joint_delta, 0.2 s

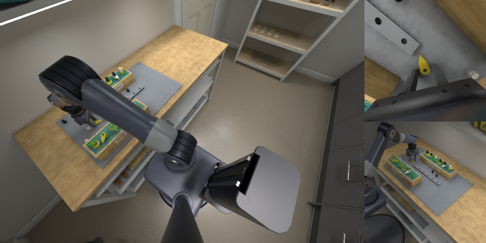R joints -13 57 64 0 59 137, 611 124 25, 0 0 -100, -82 57 0, 40. Torso joints 528. Base. Camera -21 101 674, 27 -39 -88, -82 -57 0

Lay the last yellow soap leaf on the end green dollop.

R500503501500497498481 B500500500
